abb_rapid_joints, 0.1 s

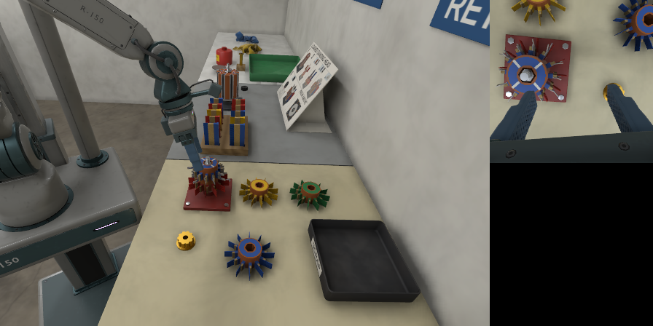R joints 3 10 77 127 -28 40 24, 236 366 179, 20 18 -96, 91 -39 12, 76. Torso joints 479. Base. Camera 717 172 551, -66 45 -60, 54 84 4
MoveAbsJ [3.2,10.0,76.6,126.5,-27.6,40.4,23.6], vmax, fine, tool0;
g_MoveTo 75.8;
Set_torso [478.6];
Set_base [0.0,0.0,0.0];

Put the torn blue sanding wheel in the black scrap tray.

MoveAbsJ [-14.1,8.5,65.7,127.4,-35.7,36.7,55.0], vmax, fine, tool0;
Set_base [0.0,0.1,0.0];
